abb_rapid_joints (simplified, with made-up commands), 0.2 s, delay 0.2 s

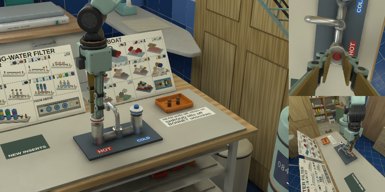R joints 35 37 102 0 41 145, 659 -444 166, 0 0 -100, 1 100 0, 28. Torso joints 151. Camera 1171 810 886, -44 -78 -44, -87 49 1
MoveAbsJ [35.3,37.1,102.0,0.0,40.9,145.5], v10, fine, tool0;
g_MoveTo 27.5;
Set_torso [151.2];

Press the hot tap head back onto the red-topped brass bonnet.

MoveAbsJ [35.3,37.7,102.2,0.0,40.1,145.4], v40, fine, tool0;
